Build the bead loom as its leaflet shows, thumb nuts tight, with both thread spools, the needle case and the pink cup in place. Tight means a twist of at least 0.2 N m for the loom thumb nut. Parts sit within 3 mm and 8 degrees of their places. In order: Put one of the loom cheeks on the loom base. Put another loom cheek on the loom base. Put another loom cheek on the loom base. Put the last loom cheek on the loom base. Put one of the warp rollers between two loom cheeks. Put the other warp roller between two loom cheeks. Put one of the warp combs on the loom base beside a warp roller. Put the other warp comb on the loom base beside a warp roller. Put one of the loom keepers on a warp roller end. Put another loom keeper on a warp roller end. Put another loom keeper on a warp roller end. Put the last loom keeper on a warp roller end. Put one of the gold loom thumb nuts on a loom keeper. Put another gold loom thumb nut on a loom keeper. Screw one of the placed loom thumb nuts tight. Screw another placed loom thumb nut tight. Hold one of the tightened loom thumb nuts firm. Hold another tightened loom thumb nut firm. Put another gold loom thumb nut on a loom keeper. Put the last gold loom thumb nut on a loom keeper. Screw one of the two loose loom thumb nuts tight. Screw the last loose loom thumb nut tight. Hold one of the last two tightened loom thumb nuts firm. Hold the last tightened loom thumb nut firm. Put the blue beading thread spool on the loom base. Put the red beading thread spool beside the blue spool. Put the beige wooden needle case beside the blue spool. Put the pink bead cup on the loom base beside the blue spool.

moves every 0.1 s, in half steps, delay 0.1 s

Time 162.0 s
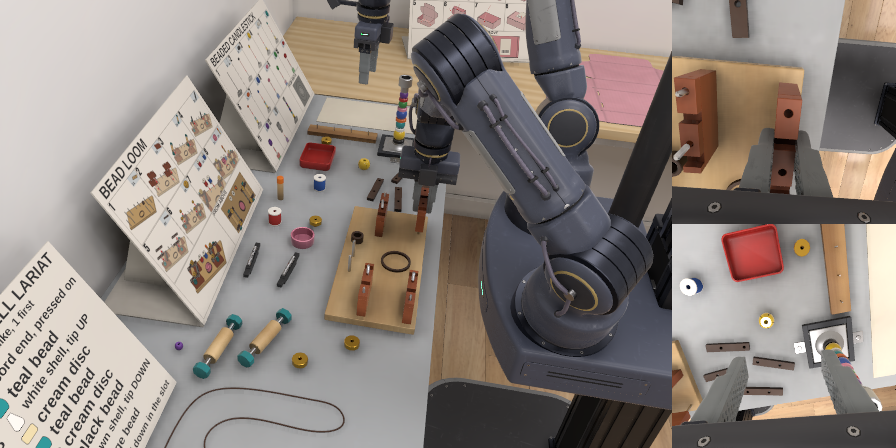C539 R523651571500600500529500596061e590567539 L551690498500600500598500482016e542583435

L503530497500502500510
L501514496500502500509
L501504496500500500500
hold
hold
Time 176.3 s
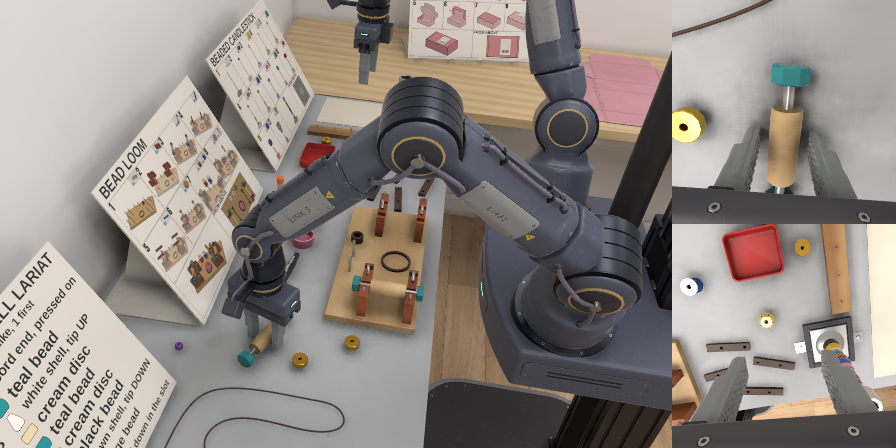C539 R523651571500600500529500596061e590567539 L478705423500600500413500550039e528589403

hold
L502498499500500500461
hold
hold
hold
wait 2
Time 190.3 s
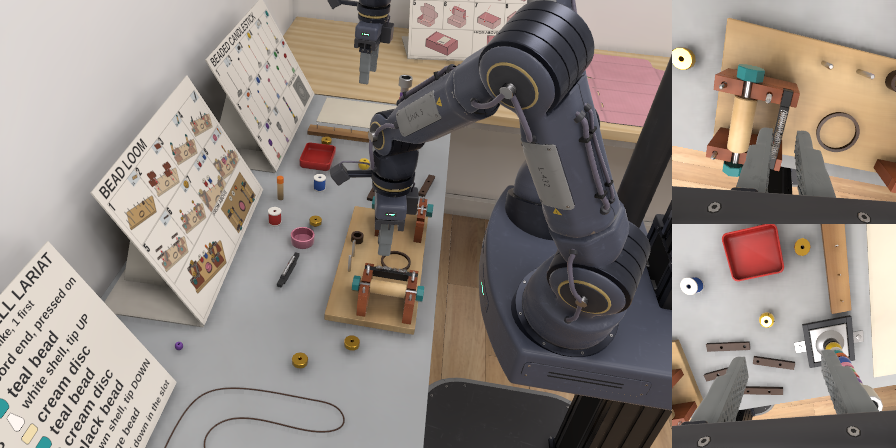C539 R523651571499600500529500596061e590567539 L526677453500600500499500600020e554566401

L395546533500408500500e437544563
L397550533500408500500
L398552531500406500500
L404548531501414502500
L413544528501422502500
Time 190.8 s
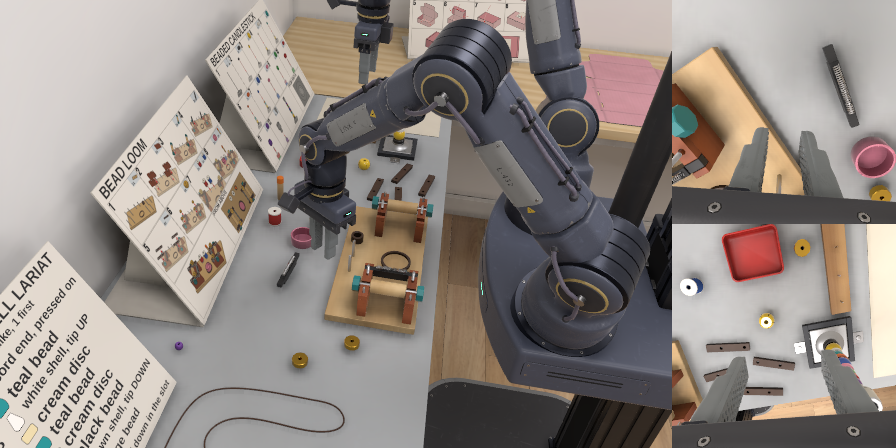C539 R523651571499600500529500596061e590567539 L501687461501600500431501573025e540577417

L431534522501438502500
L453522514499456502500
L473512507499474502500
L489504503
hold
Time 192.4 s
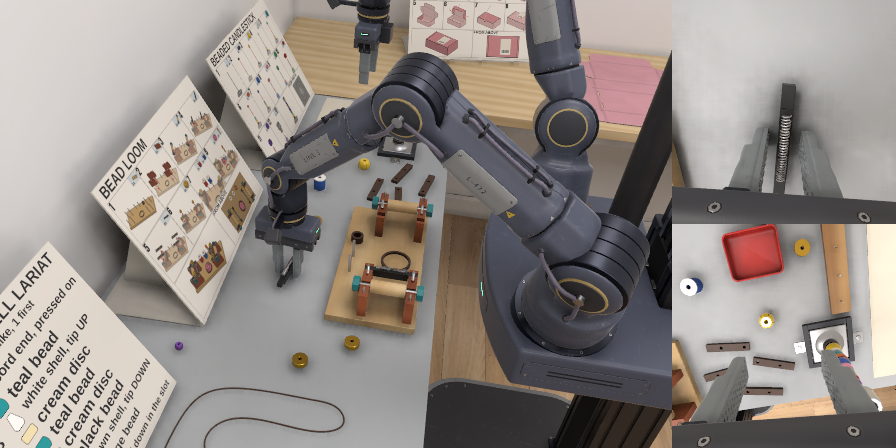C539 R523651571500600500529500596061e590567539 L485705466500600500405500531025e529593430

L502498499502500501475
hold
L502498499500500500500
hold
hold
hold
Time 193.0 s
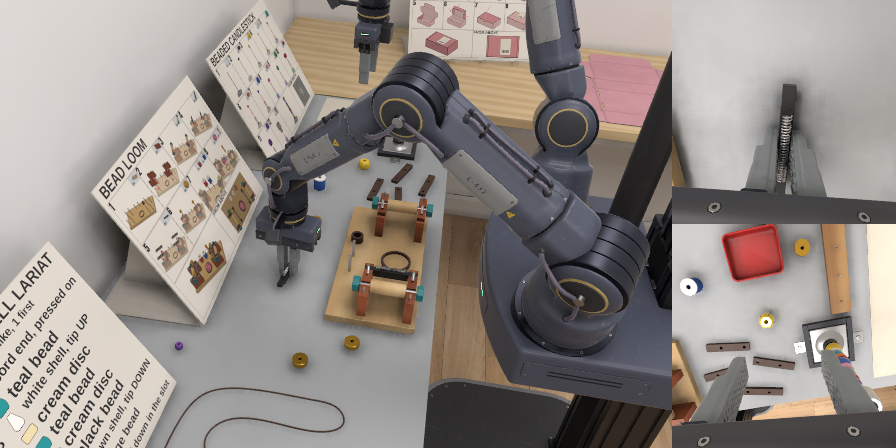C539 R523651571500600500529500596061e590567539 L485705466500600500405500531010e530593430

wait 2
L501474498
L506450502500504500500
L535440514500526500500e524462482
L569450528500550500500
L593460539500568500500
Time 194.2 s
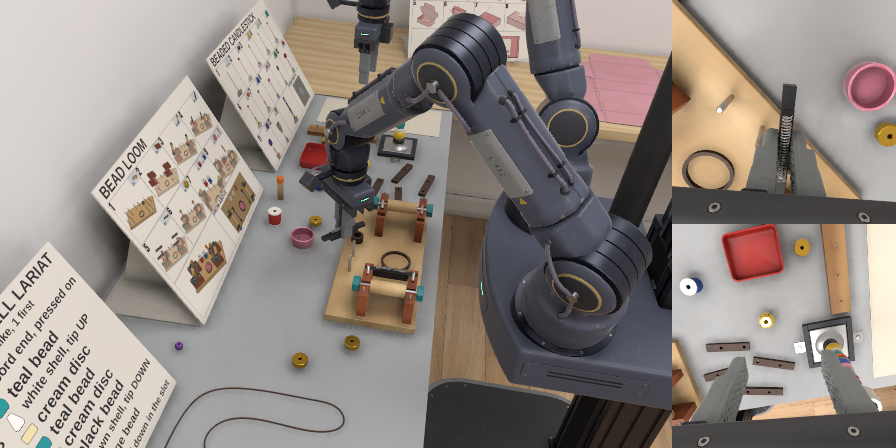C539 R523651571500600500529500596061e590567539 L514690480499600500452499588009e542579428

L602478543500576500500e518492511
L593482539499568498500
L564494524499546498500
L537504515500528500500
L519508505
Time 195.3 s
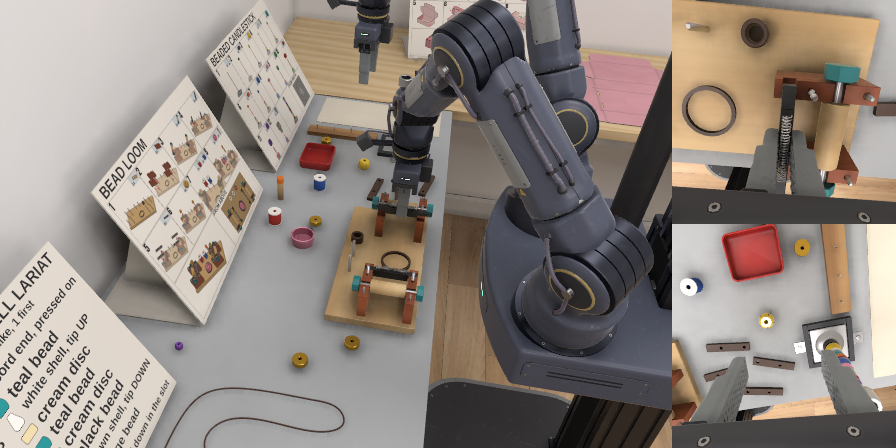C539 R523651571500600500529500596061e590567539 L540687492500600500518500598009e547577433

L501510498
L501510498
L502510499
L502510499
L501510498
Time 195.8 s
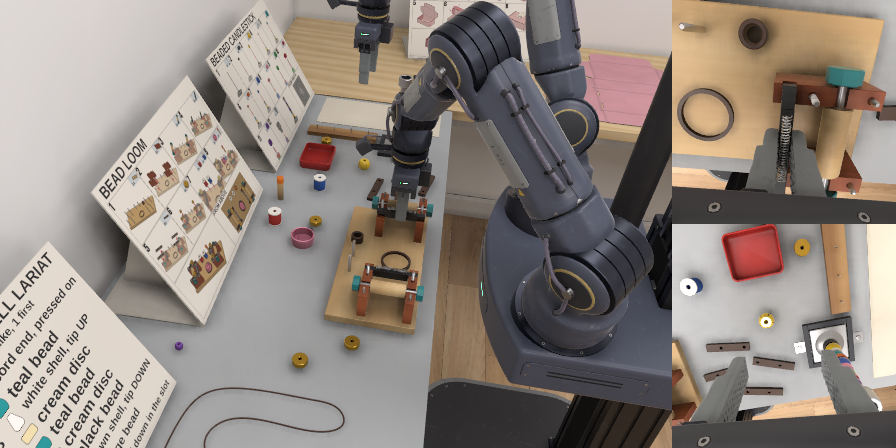C539 R523651571500600500529500596061e590567539 L539689492500600500518500598009e546578434

L501510496
L501496498
hold
hold
hold
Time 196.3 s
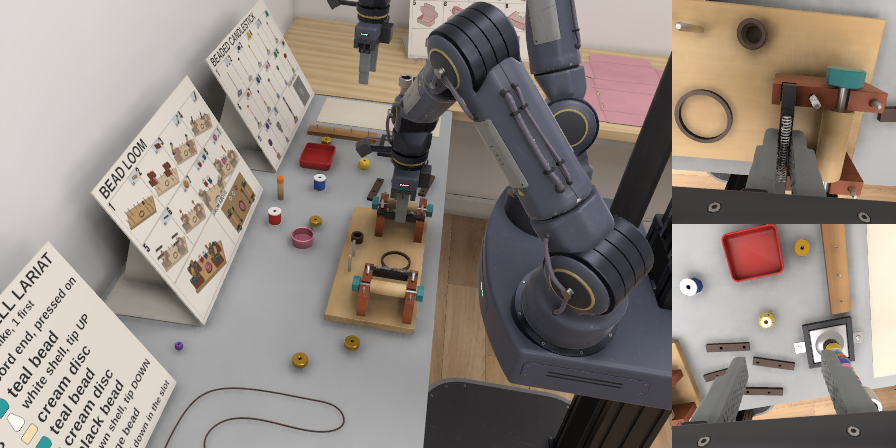C539 R523651571500600500529500596061e590567539 L539690492500600500518500598009e546578435

hold
hold
L501500496
L502502494
hold
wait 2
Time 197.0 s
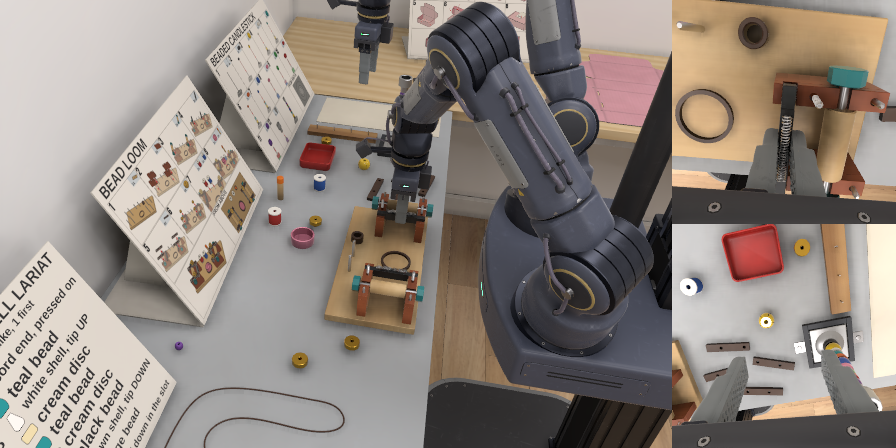C539 R523651571500600500529500596061e590567539 L539690492500600500518500598009e546578434

L501498498
L502498501
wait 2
L502500501
hold
L501498498
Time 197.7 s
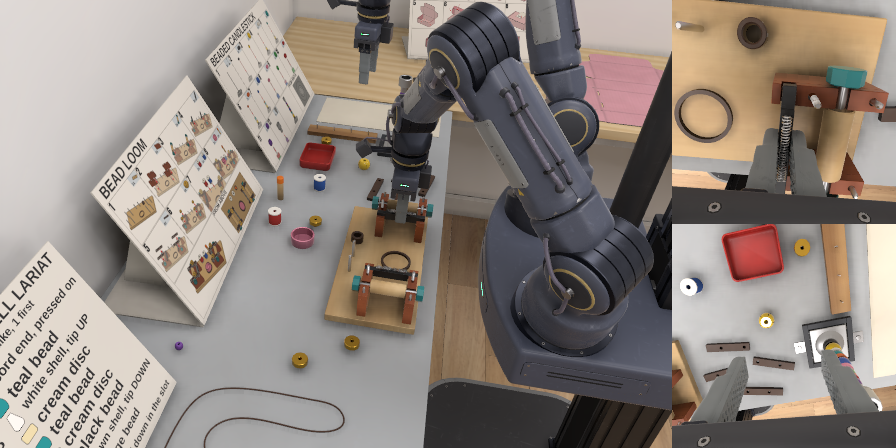C539 R523651571500600500529500596061e590567539 L539691492500600500518500598009e546578435

L501498496
hold
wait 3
L501500498
L501502498
L501506498
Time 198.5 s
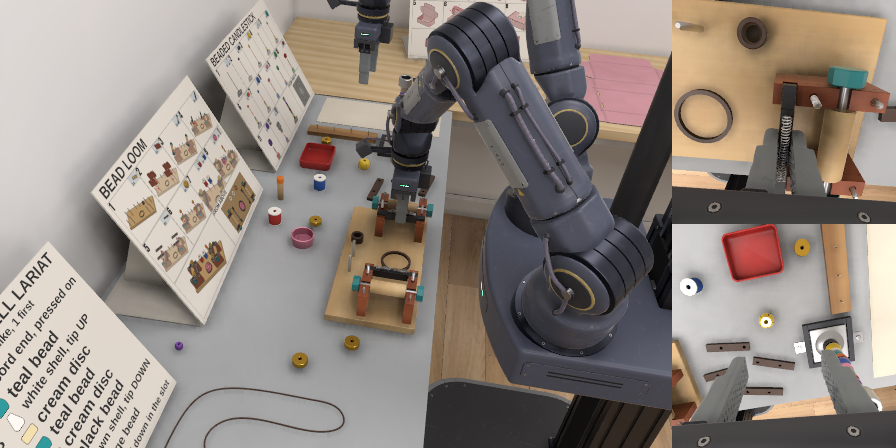C539 R523651571500600500529500596061e590567539 L539691492500600500518500598009e546578435

L503506497
L503506497
hold
L501502498
hold
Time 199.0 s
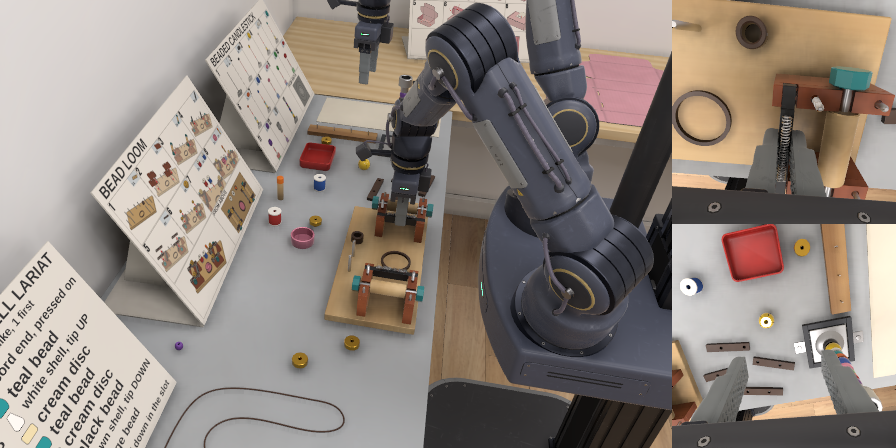C539 R523651571500600500529500596061e590567539 L540692492500600500518500598009e546579436

hold
L502500499501500498510
L502500499501500498509
hold
hold
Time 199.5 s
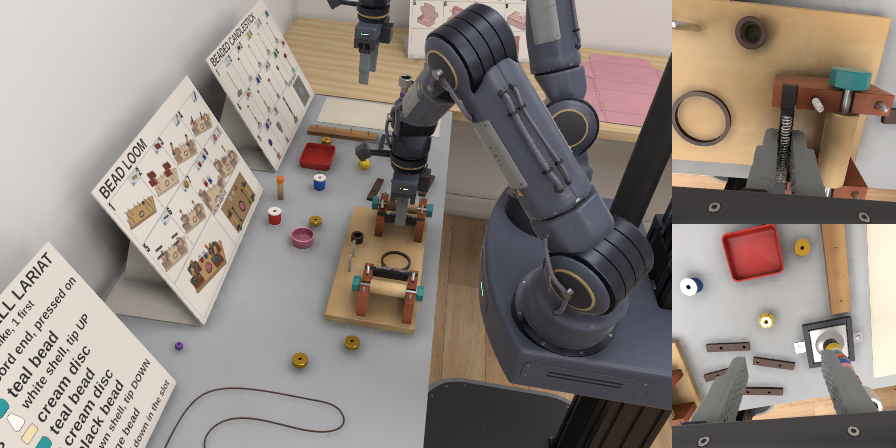C539 R523651571500600500529500596061e590567539 L539692492500600500518500598010e546579435

hold
L501498498
R502500494500502500471 L501492498
R504514487500516500500 L501468496
R506532473500534500500 L499444489500500500540
R509558453500558500500 L481434455499500502540
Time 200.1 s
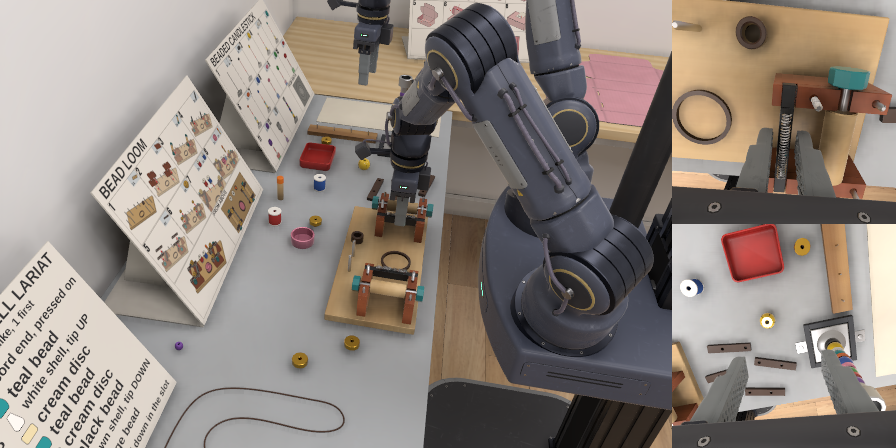C539 R523653570500600500533500594061e590567539 L539690492500600500518500598018e546578434

R510580434500578500500 L465438417500498500540
R513594425500592500500 L450450388500496500540
R513602418499600502500 L445460379500496500540
R515606417499604502500 L444466374500496500529
R515602419499602502500 L447468377
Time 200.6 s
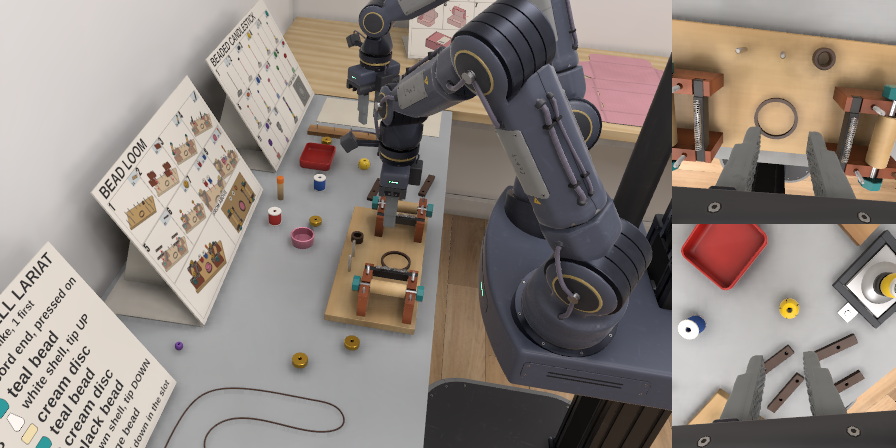C539 R526674554500600500586500552032e585567534 L530676471500600500516500599045e550569412

R513596425500596500500 L447470377500498500500
R513586433500588500500 L443468376498496499500
R509562453499564502500 L445470377498496499500
R507540469499544502500 L445468377498496501500
R504518485499522502500 L446468375499496502500
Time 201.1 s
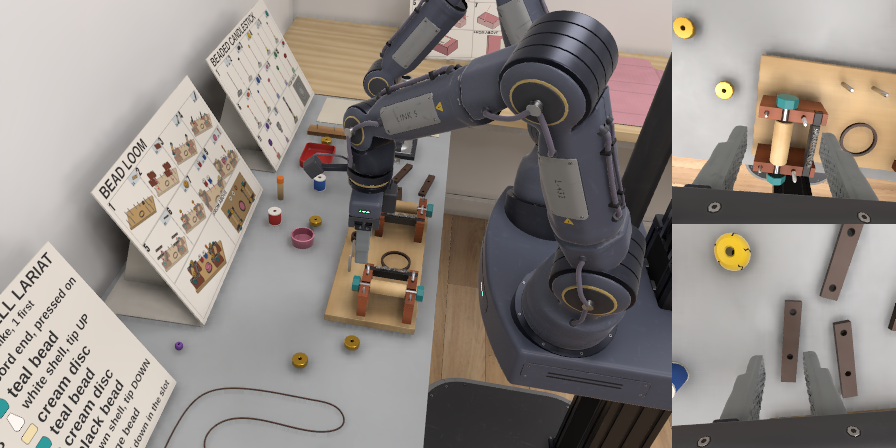C539 R529697537500600501597500476032e569572524 L516668440501600501513499599060e559566390

L446468381
R502500499500500500500 L445468377498496499500
L445468377498496499500
L445468377
L443466376499496502500
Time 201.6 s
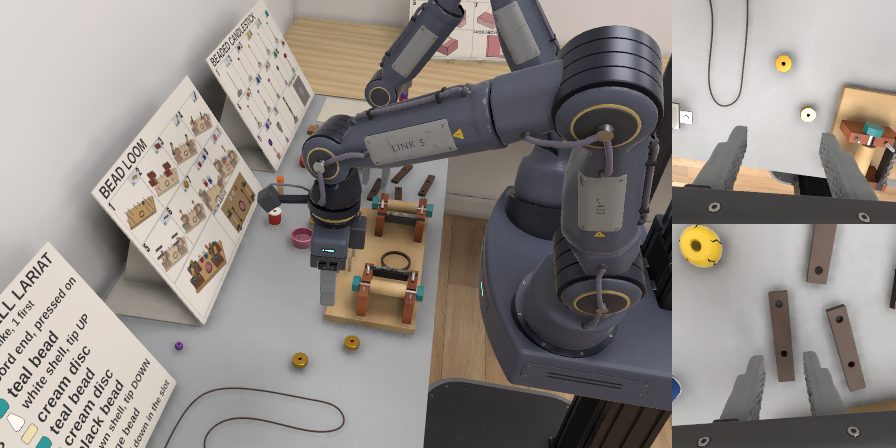C539 R529700535500600500594500467032e566573523 L503660408501600501510499600060e566565380

L446468381
L448470383498496501500e479518478
L461476410
L474484439500498500500
L488490470
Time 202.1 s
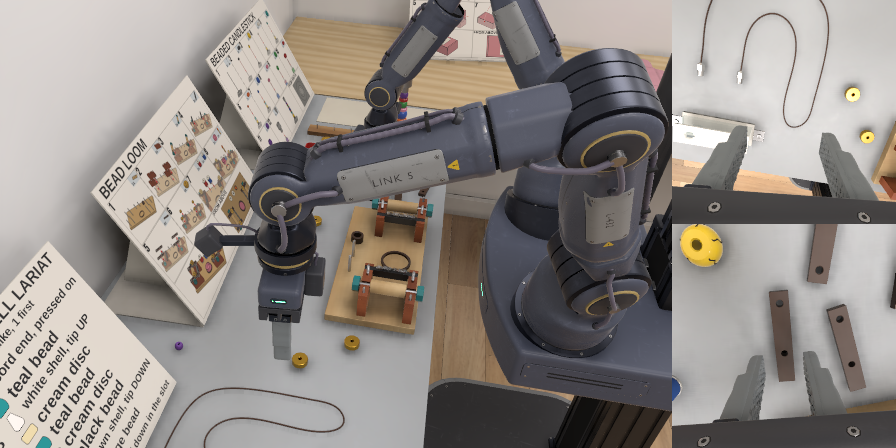C539 R529700535500600500594500467032e566573523 L490653380500600500507500600060e564568375

hold
hold
hold
hold
hold
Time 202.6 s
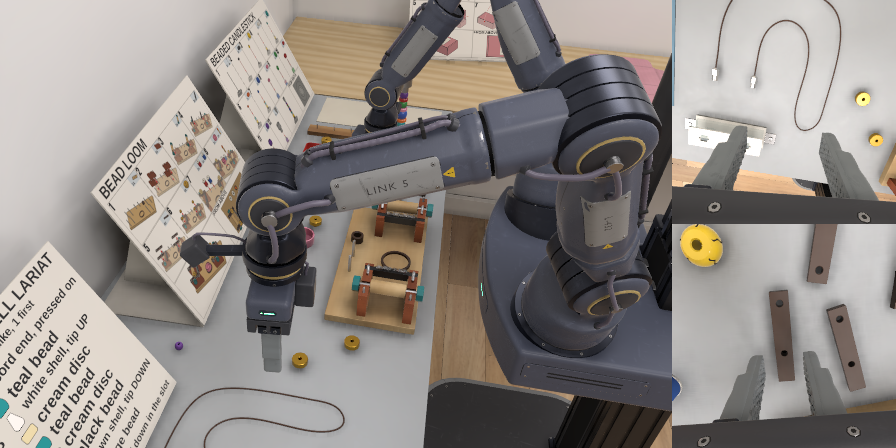C539 R529700535500600501594500467032e566573523 L488652374500600501507499600060e562569374

L503498503
hold
hold
hold
R500514500
R500526500
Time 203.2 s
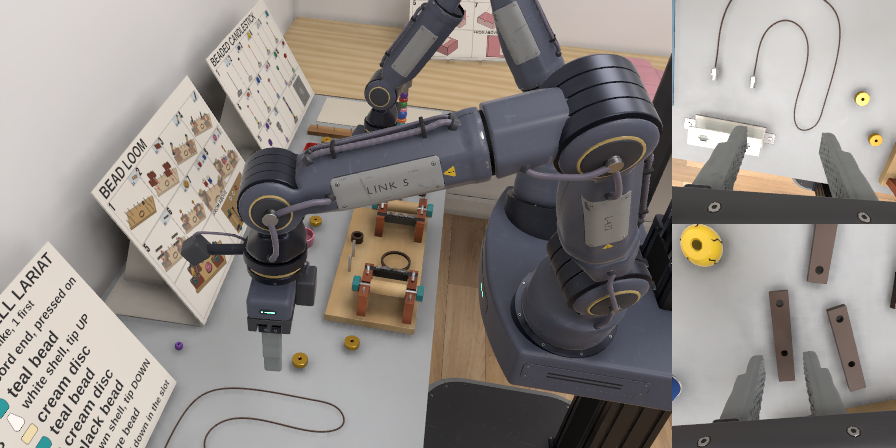C539 R529700535500600501594501467032e566573523 L488651374500600501507499600060e563569374

R502530501
R502524501
R502514499
hold
R502500501
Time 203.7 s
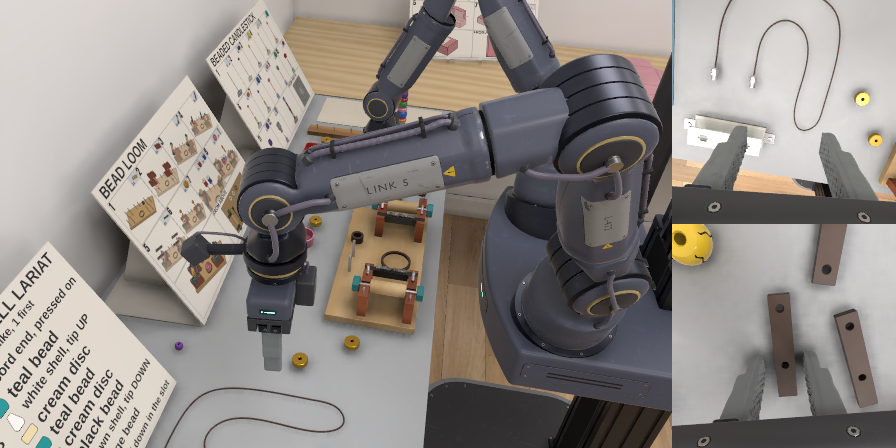C539 R529706535500600501594500467032e562576523 L488651374500600501507499600060e563569374

R502500501500500500469
hold
hold
R502498501
hold
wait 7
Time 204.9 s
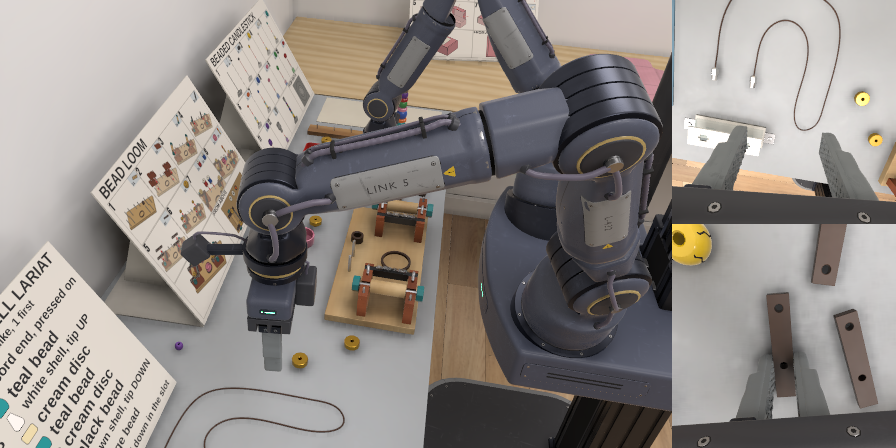C539 R529706535500600501594500467016e561577523 L488651374500600501507499600060e563569374

R502472499
R503442488500498500500
R504422457500494500500
R505416424500492500500
R503420399500488500500
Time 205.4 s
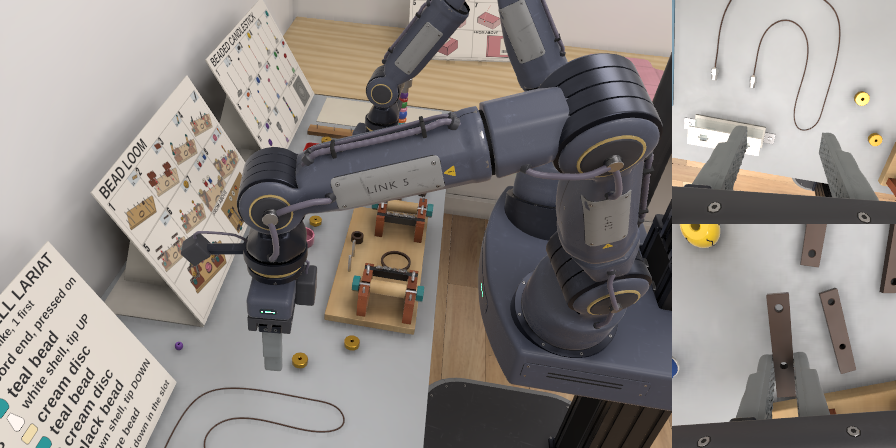C539 R529694529499600500595501469016e569571520 L488651374500600501507499600060e563569374

R505430387500486500500
R505442387500486500500
R504450389498488499500
R504484420498492499500
R502518457
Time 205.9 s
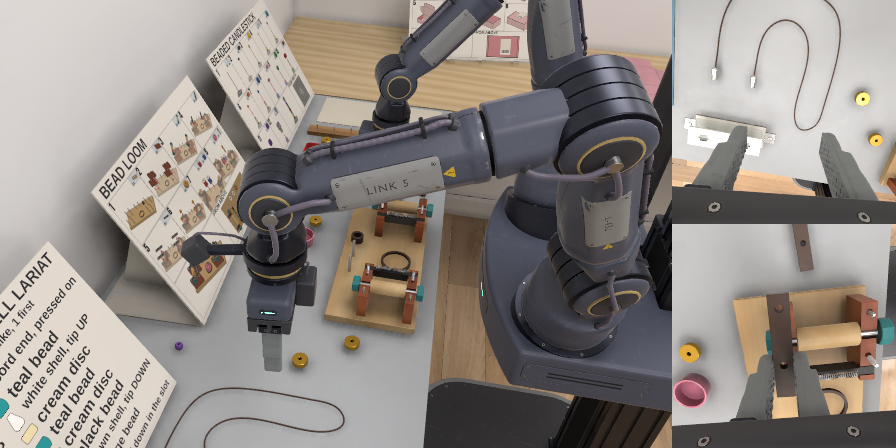C539 R530679504499600501598501479016e583562508 L488652374500600501507499600060e563569374

R502524486500498500500
R501510496500498500500
hold
hold
hold
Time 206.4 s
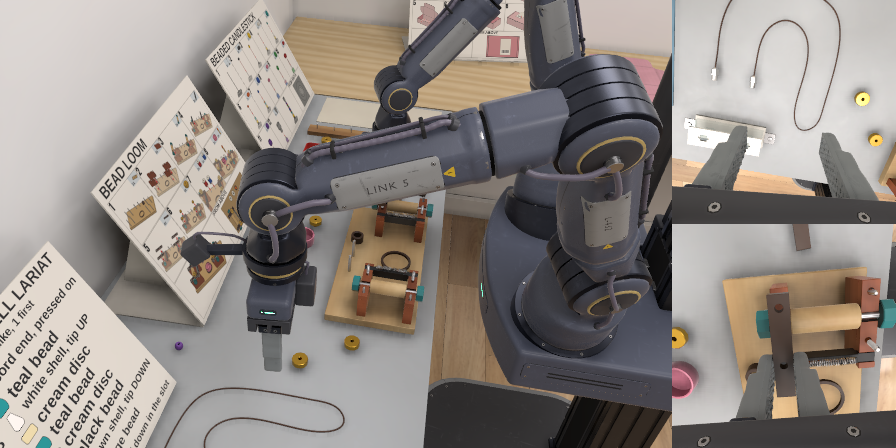C539 R530682498500600501598500482016e580563504 L488652374500600501507499600060e563569374

R501502502
R503508503
R504512501500498500500
R502512501
R502510501
R502510501
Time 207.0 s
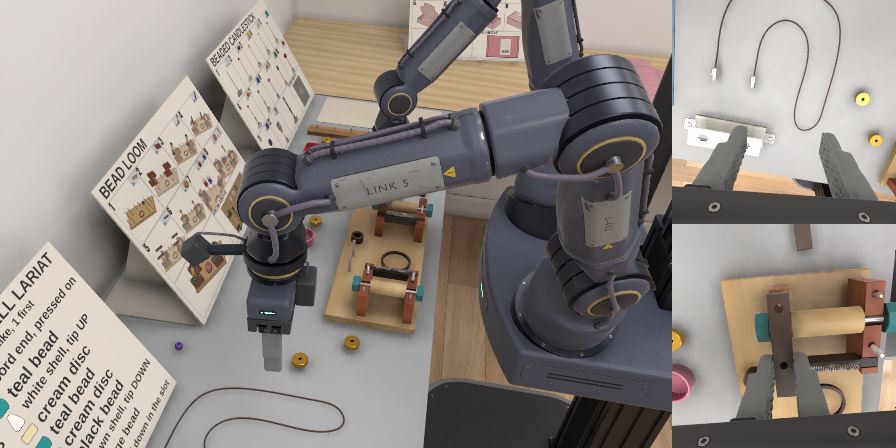C539 R530684498500600501598500483016e579564504 L488652374500600501507499600060e563569374

R502510501
R501510502
R502510501
R502512501
R502512501
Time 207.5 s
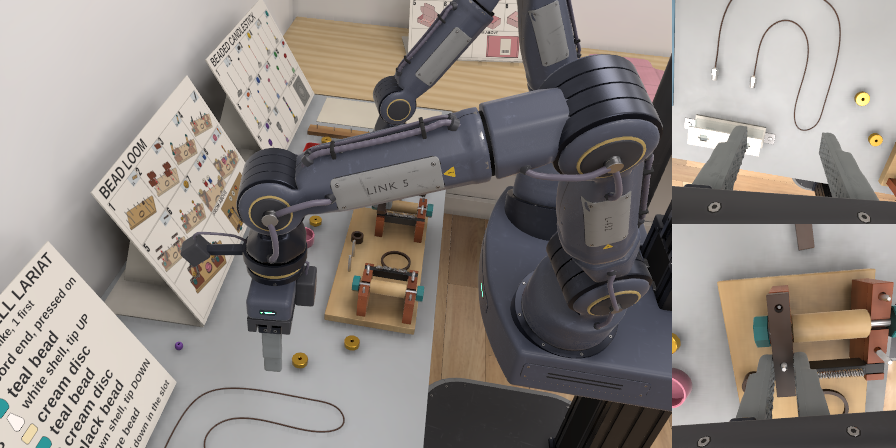C539 R530687498500600501598500483016e576565503 L488652374500600501507499600060e563569374

R501510502
hold
R504502501
hold
hold
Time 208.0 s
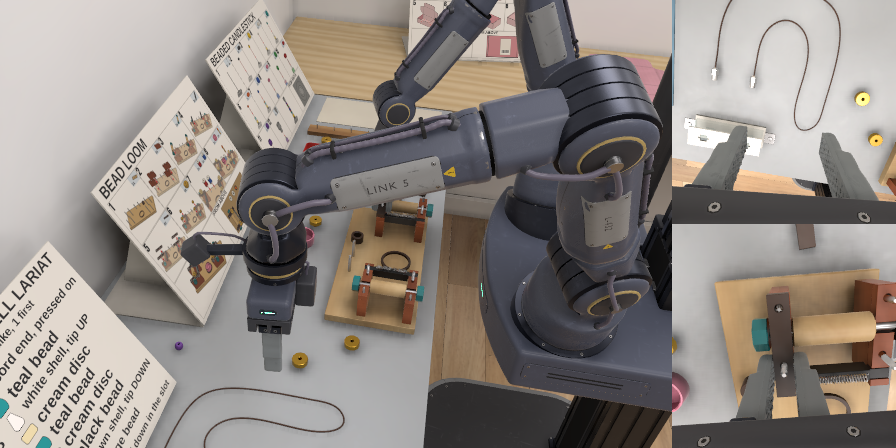C539 R530689498500600501598501483016e575566503 L488652374500600501507499600060e563569374

R502500501500500500510
R502500501500500500509
hold
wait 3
R503496503
R505476505
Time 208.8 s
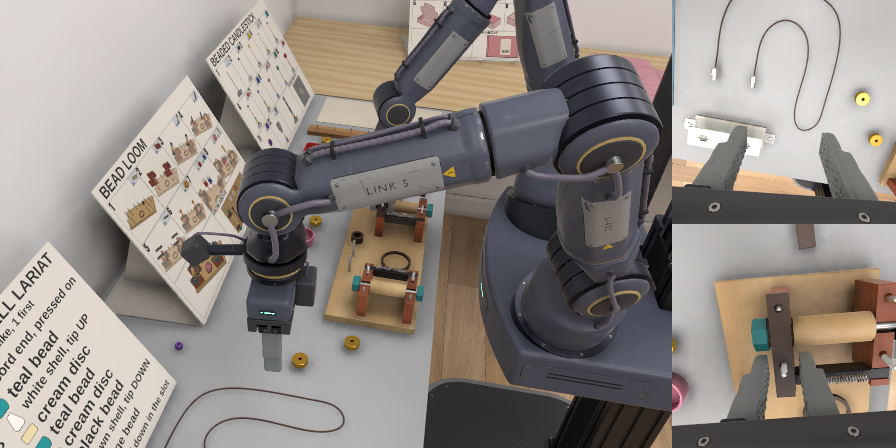C539 R530689498500600501598500483025e574566503 L488652374500600501507499600060e563569374

R506458514500502500507
R516464548500510500500
R528486585500516500500
R537512606498518499500
R538528610500518500500
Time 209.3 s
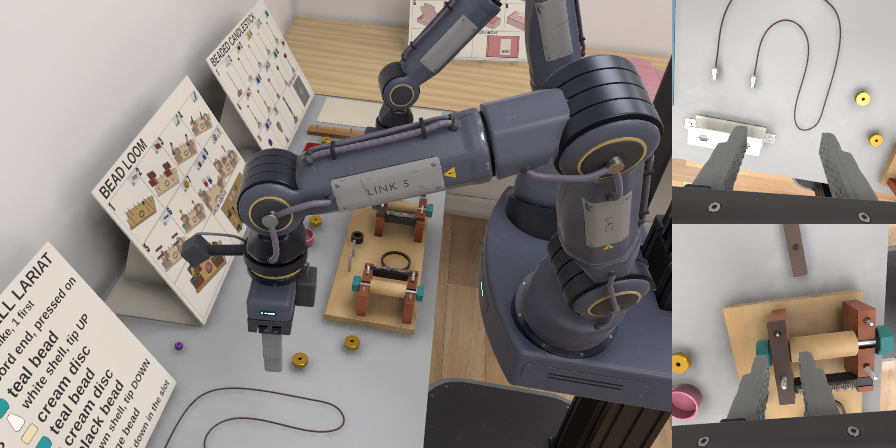C539 R533683507500600501597500477025e581562509 L488652374500600501507499600060e563569374

R537536612500518500500
R537536612500518500500
R536534610500518500500
R538534610502520501500
R537534606502518501500
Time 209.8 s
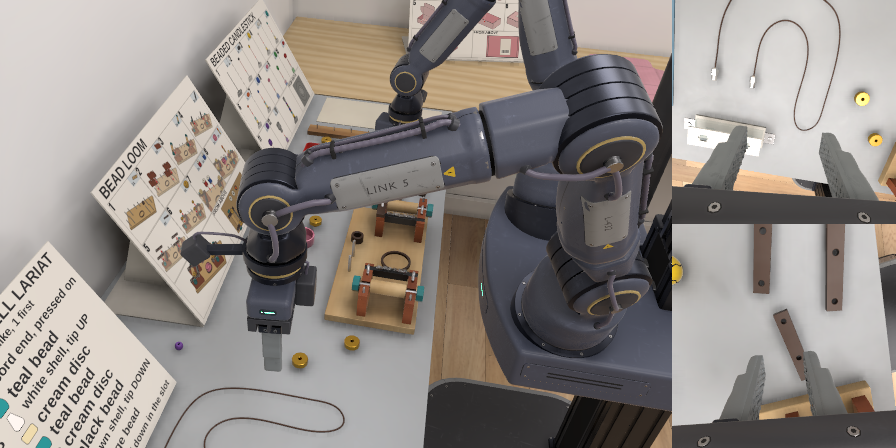C539 R542692536500600500592500461032e580565523 L488651374500600501507499600060e563569374

R534534601502516501500
R526526578500512500500
R518516553500510500500
R511506528
hold
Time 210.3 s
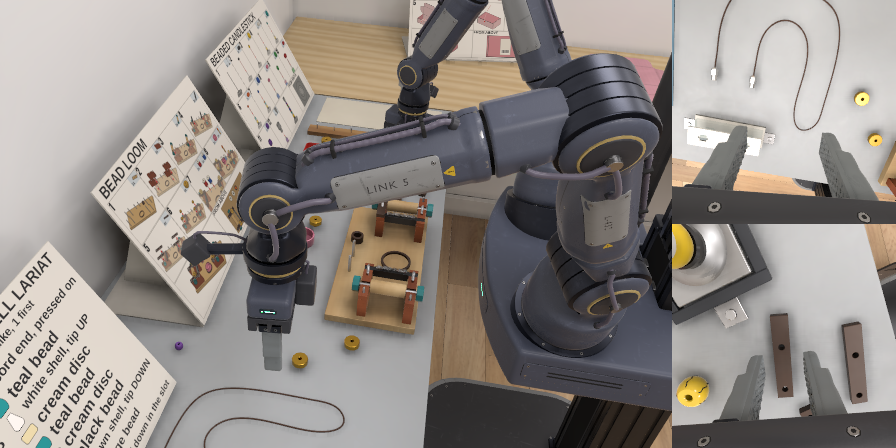C539 R549699558500600500586500449032e577571535 L488651374500600501507499600060e563569374

hold
hold
hold
R501514498
R501528498
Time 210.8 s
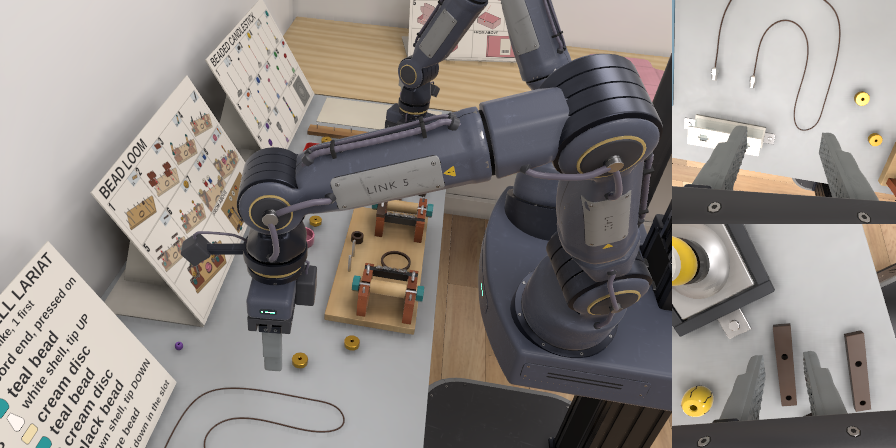C539 R549699559500600500586500449032e577571536 L488651374500600501507499600060e563569374

R501530498
R500522500
R502512499
R502506499
hold
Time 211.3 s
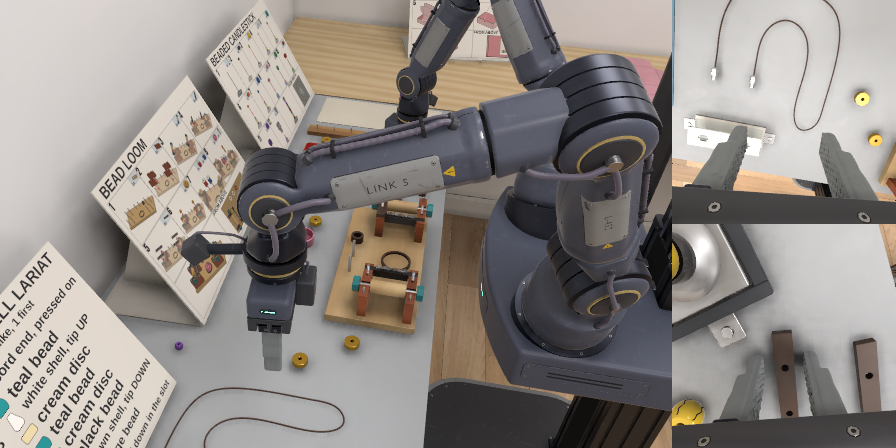C539 R549705559500600500586500449032e572575538 L488651374500600501507499600060e563569374

R502500501
R502498501500500500469
hold
hold
hold
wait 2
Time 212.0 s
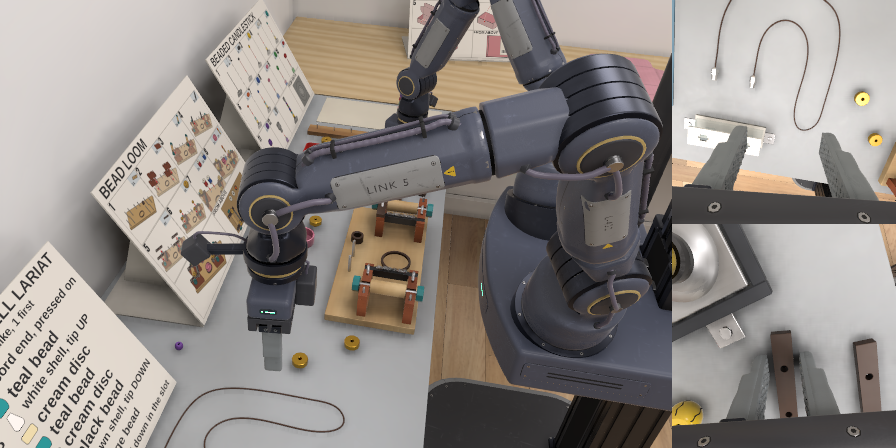C539 R549706559500600500586500449018e572575538 L488651374500600501507499600060e563569374

hold
hold
R502474501
R501442498e545466481
R500406494
R497392482500498500500
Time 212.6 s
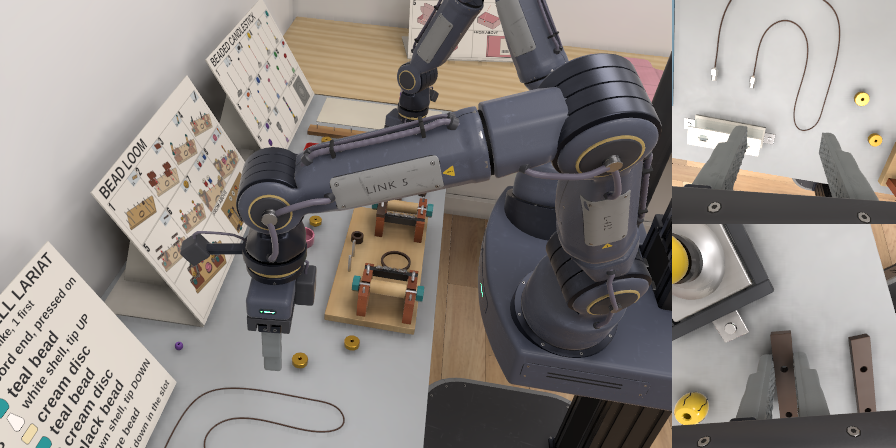C539 R549700559500600500586500449016e576572536 L488651374500600501507499600060e563569374

R488408447500494500500
R478440409500492500500
R470472384500490500500
R468490377500488500500
R467500372500488500500
